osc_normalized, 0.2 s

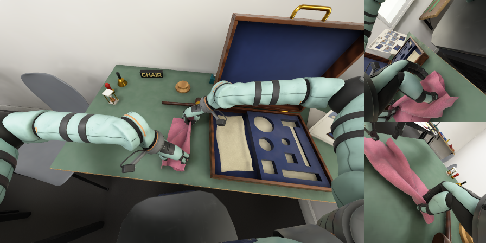R 471 -93 26, 0 0 -100, 22 97 0, 0, tips 15 33 105, 18 45 104, 4 43 103. L 310 -8 54, 0 -2 -100, 23 97 -2, 46, tips 12 -10 104, 17 -69 105, 3 -68 105. Base. Head -7 44. Camera 200 -11 488, 52 -9 -85, -12 -99 3

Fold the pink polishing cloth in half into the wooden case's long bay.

[0.000, 0.000, 0.000, 0.000, 0.000, 0.000, 1.00, 0.000, 0.000, 0.000, 0.000, 0.000, 0.000, 0.000, 0.000, 0.000, 0.048, -0.092, 0.039, -0.033, 0.007, -0.001, -0.15, 0.000, 0.000, 0.000, 0.000, 0.000, 0.000, 0.000, 0.000, 0.000, 0.000, 0.000, 0.000, 0.000, 0.000]
